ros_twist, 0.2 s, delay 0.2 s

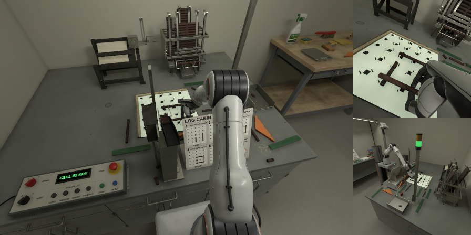R 734 -56 829, -17 23 -96, 98 -2 -18, 3, tips 24 49 154, 26 81 156, 9 64 89, -14 60 80, -31 59 72. Base. Head -12 47. Camera 20 139 1642, 67 -14 -73, -21 -98 0

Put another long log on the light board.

twist: {linear: {x: 0.000, y: 0.000, z: -0.024}, angular: {x: 0.00, y: 0.00, z: 0.00}}
gripper: {position: 0.000}
thumb: {thumb_x: 0.000, thumb_y: 0.000, thumb_z: 0.000}
index: {index_x: 0.000, index_y: 0.000, index_z: 0.000}
middle: {middle_x: 0.000, middle_y: 0.000, middle_z: 0.000}
ring: {ring_x: 0.000, ring_y: 0.000, ring_z: 0.000}
little: {little_x: 0.000, little_y: 0.000, little_z: 0.000}
cmd_vel: {linear: {x: 0.000, y: 0.000}, angular: {z: 0.00}}
head: {pan: 0.00, tilt: 0.00}
